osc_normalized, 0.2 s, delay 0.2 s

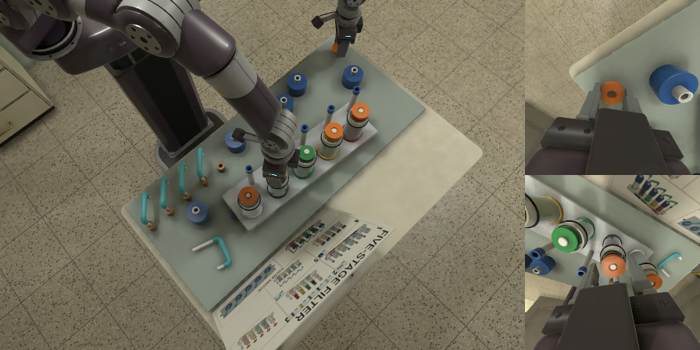R 502 5 1026, 1 0 -100, 58 -81 1, 55. L 301 459 892, 0 0 -100, 75 -66 0, 41. Base. Camera 716 -197 1854, -27 19 -95, 67 74 -4

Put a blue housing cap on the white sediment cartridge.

[-0.058, -0.124, 0.057, 0.006, 0.011, -0.088, -0.17, 0.145, -0.252, 0.162, 0.011, -0.007, -0.220, 0.34, 0.000, 0.000, 0.000]
